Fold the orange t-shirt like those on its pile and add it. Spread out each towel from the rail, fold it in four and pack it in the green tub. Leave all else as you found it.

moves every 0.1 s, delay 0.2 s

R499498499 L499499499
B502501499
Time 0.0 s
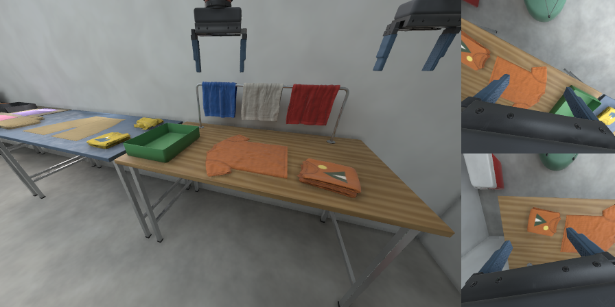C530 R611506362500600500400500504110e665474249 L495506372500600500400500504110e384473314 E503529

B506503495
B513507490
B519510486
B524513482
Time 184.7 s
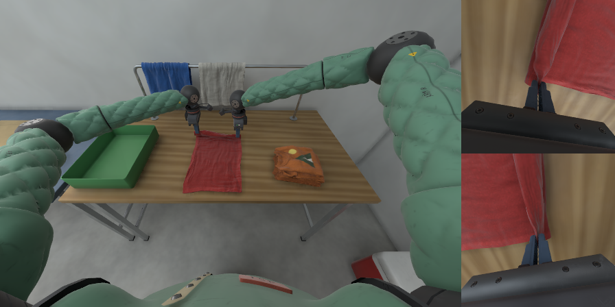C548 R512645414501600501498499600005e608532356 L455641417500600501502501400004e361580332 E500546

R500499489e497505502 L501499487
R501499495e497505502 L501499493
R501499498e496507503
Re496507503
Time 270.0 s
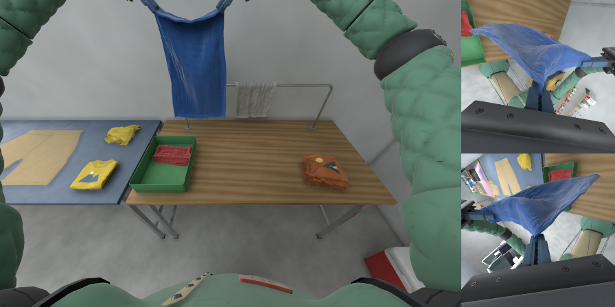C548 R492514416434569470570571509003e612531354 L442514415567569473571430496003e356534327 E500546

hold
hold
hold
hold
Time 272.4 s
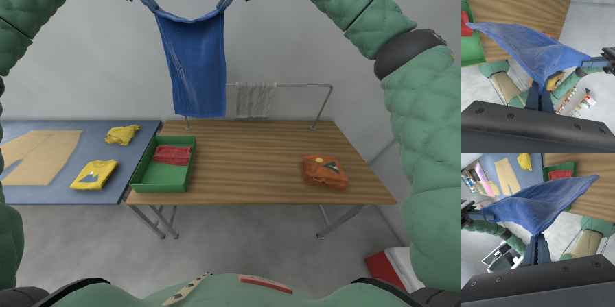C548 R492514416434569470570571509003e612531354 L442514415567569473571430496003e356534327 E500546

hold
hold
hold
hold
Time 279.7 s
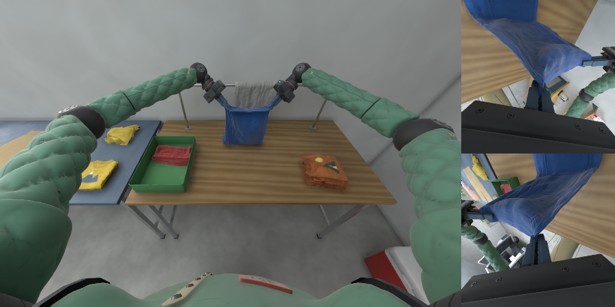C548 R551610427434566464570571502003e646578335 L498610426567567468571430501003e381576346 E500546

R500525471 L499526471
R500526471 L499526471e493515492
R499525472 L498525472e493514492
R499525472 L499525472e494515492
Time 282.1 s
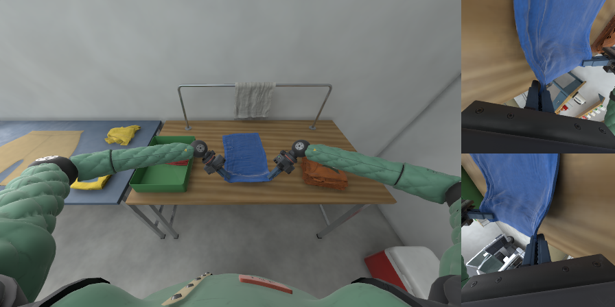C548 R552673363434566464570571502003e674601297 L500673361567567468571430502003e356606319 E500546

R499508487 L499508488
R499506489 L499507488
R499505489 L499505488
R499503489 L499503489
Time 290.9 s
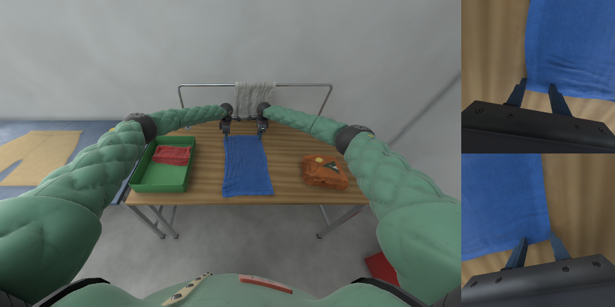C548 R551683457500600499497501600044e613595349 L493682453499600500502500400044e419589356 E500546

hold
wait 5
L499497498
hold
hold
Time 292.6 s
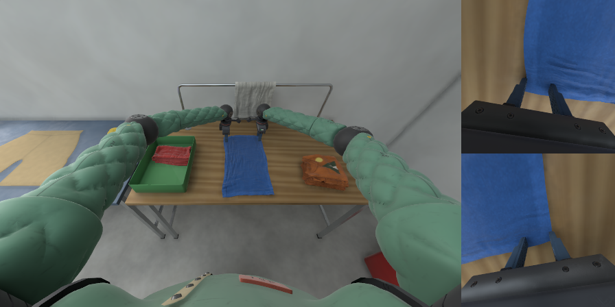C548 R551685457500600499497501600044e613596349 L493685453499600500503500400044e419590356 E500546

hold
hold
hold
R499503498501500500497 L499503498500500500497
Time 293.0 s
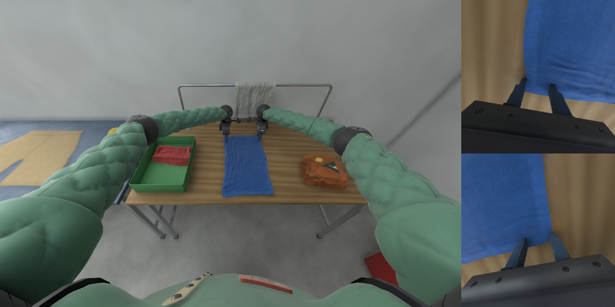C548 R551685457500600500498500600044e612596350 L493685454500600500503500400044e420591356 E500546

hold
R499503497500500500497 L499503497
R499504496 L499503496500500500497
R499503496500500499497 L499502496
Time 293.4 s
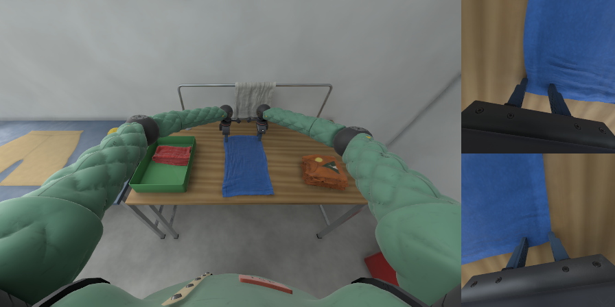C548 R551685457499600500498500600039e612597350 L493685454500600500503500400041e420591356 E500546

R499503495 L499502496500500500497
R499503496500500500497 L499503496
R499503496 L500503496500500500497
R500503496500500500497 L500502495
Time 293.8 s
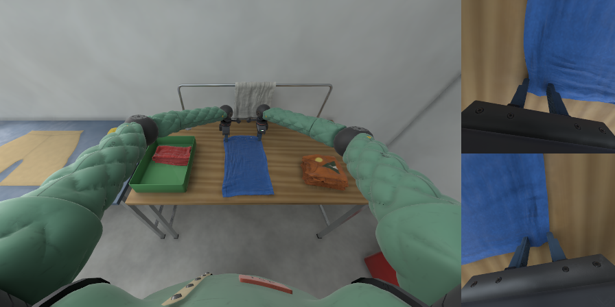C548 R551685456500600500498500600032e613596350 L493685453500600500503500400036e419591356 E500546

R500503495 L499503496500500500497
R499503495500500500497 L499503496
R499504495 L499502496500500500497
R499504496500500500497 L499503496
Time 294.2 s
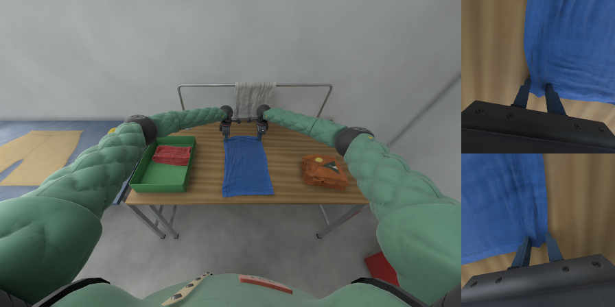C548 R551685456500600500498500600026e614596349 L493685452500600500503500400029e419591356 E500546

R500503496 L499503496500500500497
R500503496500500500497
L499503497500500500497
R499503498500500500497
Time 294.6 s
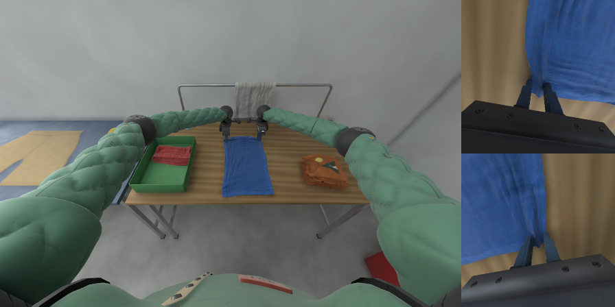C548 R551685455500600500498500600020e615596349 L493685452500600500503500400023e418591356 E500546

L499503498500500500497
R499503498500500500497
L499503498500501500497
R499503498500500500497
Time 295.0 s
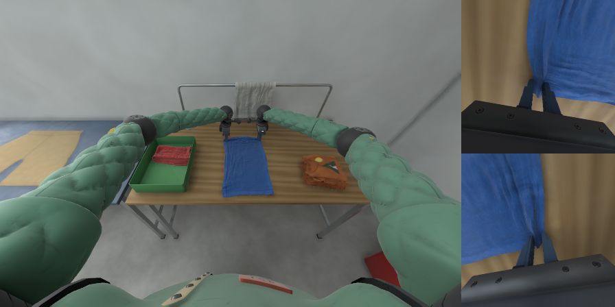C548 R551685455499600500498500600017e615597349 L493685452500600500503500400018e418591356 E500546

L499503499500500500497
R500503498500499499496 L499502498500500500494
R500503497 L499502497
R499503496500500500497 L498502497501500500497
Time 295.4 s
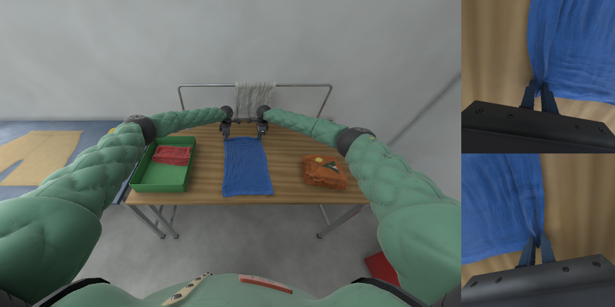C548 R551685455499600500498500600008e615597349 L493685452500600500502500400010e418591356 E500546

L498502496
R499503496 L499502497500500500497
L499502497
R499502497500500500497
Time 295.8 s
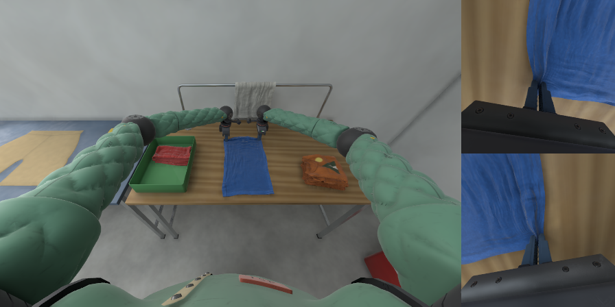C548 R551685454500600500497500600005e615596349 L493685451500600500502500400004e417590356 E500546

R499502497500500500504
hold
L499502498500500500504
hold
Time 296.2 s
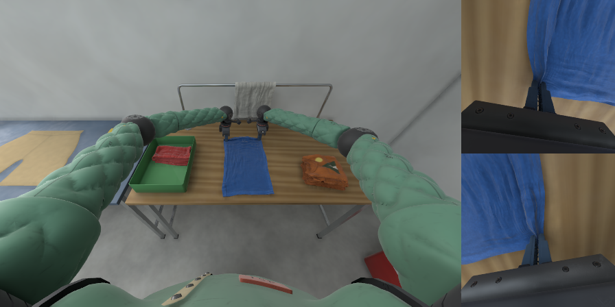C548 R551685454499600501497499600005e616596348 L493685451500600500502500400004e416590356 E500546

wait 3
R499500496 L499500496
R499496494 L499496494
R500491492 L499491492
R500485490 L500485490
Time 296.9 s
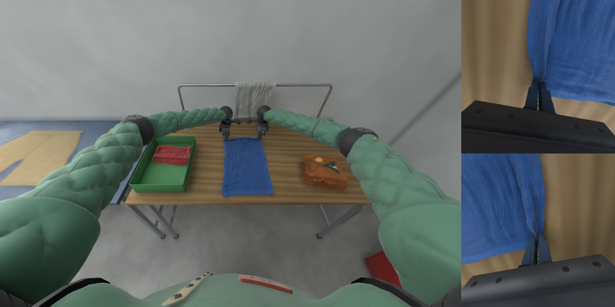C548 R551685453499600501497499600005e616596348 L493684450500600500502500400004e416590355 E500546

R500481488 L500482488
R499479486 L499480486
R499478485 L499478485
R499476484 L499475484
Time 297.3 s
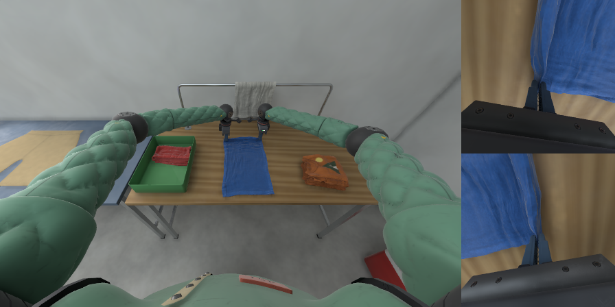C548 R551679449499600501497499600005e621594346 L493679445500600501502501400004e411587354 E500546

R499475482 L500474481
R500473479 L499473479
R500472478 L500472478
R500472478 L500472477
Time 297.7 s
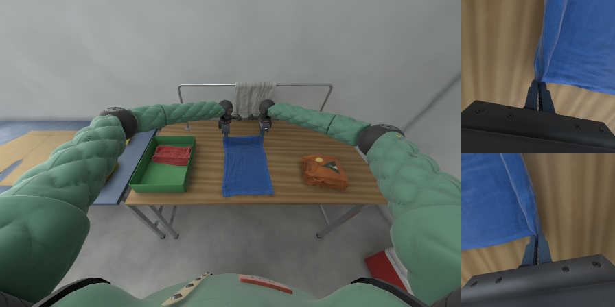C548 R551669442500600501497499600005e629590344 L493669438499600501502501400004e404582354 E500546

R500473476500500500500 L500473476500500500500
R499473476501500500500 L500472476501500500500
R500473474501500500500 L500473474502500500500
R499474473501500500500 L499475472
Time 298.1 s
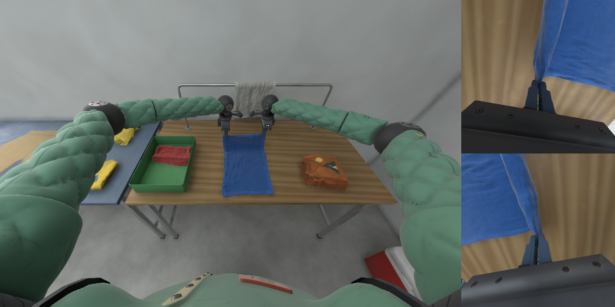C548 R552657432500600502497498600005e637585340 L494657429499600502502502400004e396576352 E500546

R499477472502500500500 L499477471501500500500
R500480470502500500500 L500480470502500500500
R500483467503500500500 L500483467503500500500
R500486467503500500500 L500485466503500500500
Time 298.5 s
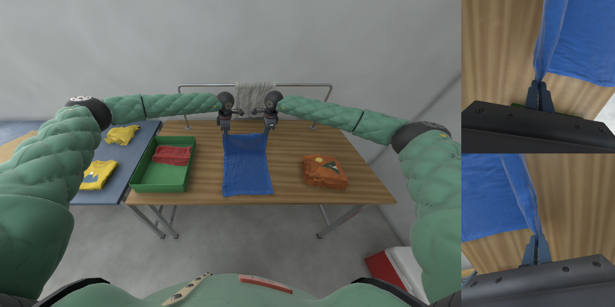C548 R552648422499600504497496600005e646581335 L494647419499600504502504400004e388570350 E500546

R500490466503500500500 L500490465504500500500
R499496465504500500500 L499496465504500500500e492499496
R500504465504500500500 L499504465504500500500e493503496
R500510466504500500500 L500510466504500499500e494507496
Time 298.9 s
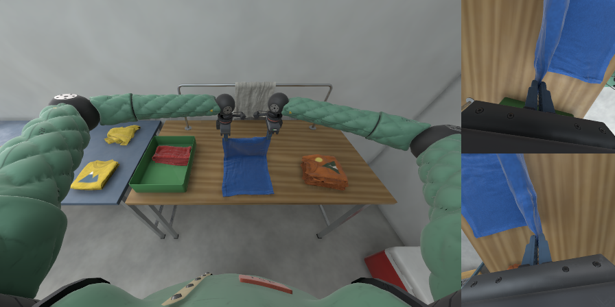C548 R553642407499599510498490599005e655579328 L495642402499599511502511401004e381568347 E500546

R499515468505500500500 L499516466504500500500e495512496
R499515471505500500500 L499516470504500500500e495514496
R499518472504500500500 L500518472504500500500e497514497
R499519474504500500500 L499520473505500500500
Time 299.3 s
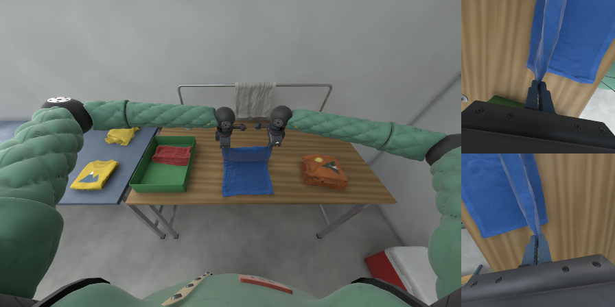C548 R553648393499599517497483599005e662581321 L495647388499599517502517401004e376569345 E500546

R499521476504500500500 L499521475505500500500
R499522477504500500500 L499522477504500500500
R499521479504500500500e503509493 L499522479504500500500
R499520480505500500500 L499521480504500500500
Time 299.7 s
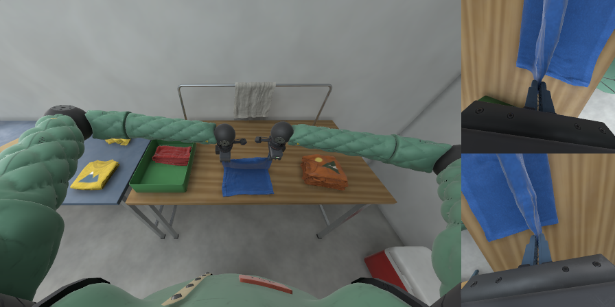C548 R553657382499597523498477597005e666585316 L495656378499597523502523403004e375575343 E500546

R499519481504500500500 L499519481504500500500
R499518481503500500500 L499518481503500500500
R499516483503500500500 L499517483503500500500
R499515484503500500500 L499517483503500500500
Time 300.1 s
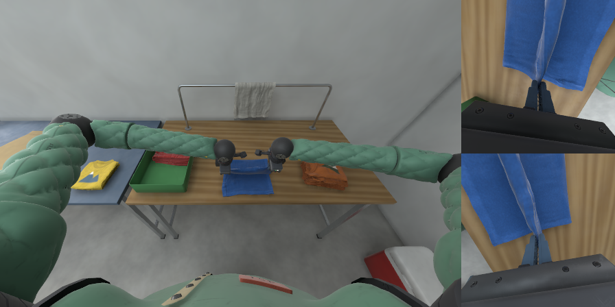C548 R553666374499596528498472596005e668589311 L496666369499596528502528404004e375581342 E500546

R500515485503500500500 L499516484504500500500
R500515485503500500500 L500514486e503511499
R499513487503500500500 L500513487503500500500e504509500
R499512488503500499500 L499512488503500500500
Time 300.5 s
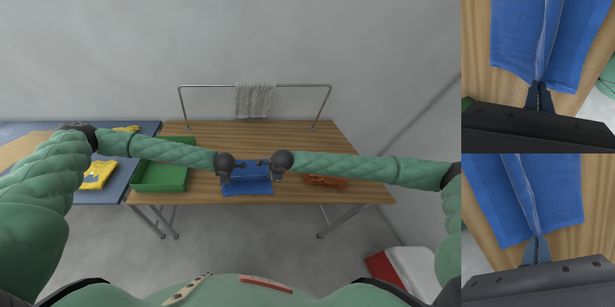C548 R554674367498595532498468595005e670593308 L496673363499594533502533406004e375588341 E500546

R499510490 L499511489502500500500
R498509491502500500500 L499510490502500500500
R499508492 L499509491
R499505493502500500500 L500505494
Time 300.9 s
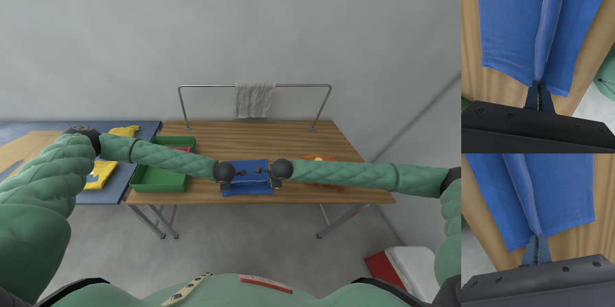C548 R554678363499594535498465594005e670597305 L496678359499593536502536407004e376591340 E500546

R499503494 L500503495501500499500
R499502496 L499502496
R499500498 L499501498501500500500
hold
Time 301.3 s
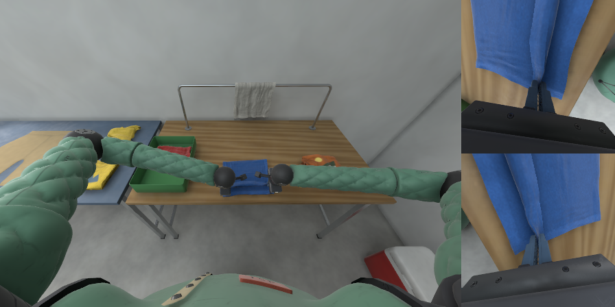C548 R553682361499593538498462593005e670599304 L496682356499593537502537407004e376594340 E500546

R500499499
hold
hold
hold
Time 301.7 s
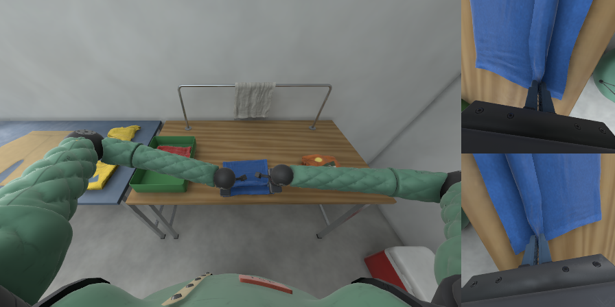C548 R554682360499593538498462593005e670599304 L496682356499593538502538407004e376595340 E500546

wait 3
R499499500497500500530 L499500500496500500530
R499499501493500500500 L499500501493500500500
R499499502489500500500e493493514 L499499503490500500500
R499499502486500500500 L499499502487500500500
R499499503486500500500 L500499502485500500500
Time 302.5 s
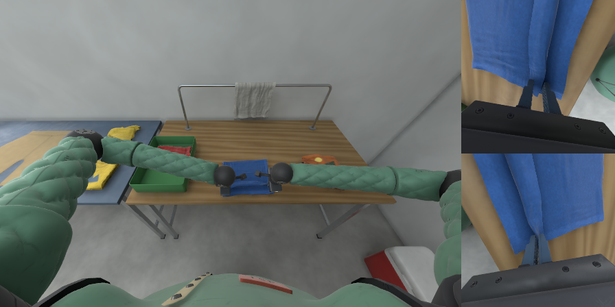C548 R554682361499594533498467594013e670598305 L496682356499594533502533406030e376594340 E500546

R499500502486500499500 L500500502486500499500
R499500500486500500500 L500501501486500499500e503496503
R499501499487500500500 L499502499487500500500
R500502496 L499501496493500500500
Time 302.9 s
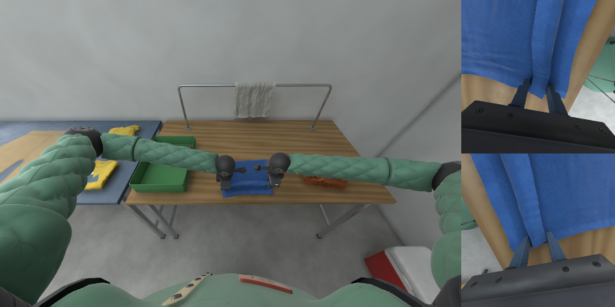C548 R554683362500599512498488599035e667596310 L496683357499599512502512401034e376592340 E500546

R499502493498500500500 L499502492
R499501489 L499501488500500500500
R500500486 L499500486
R500499484 L499500485
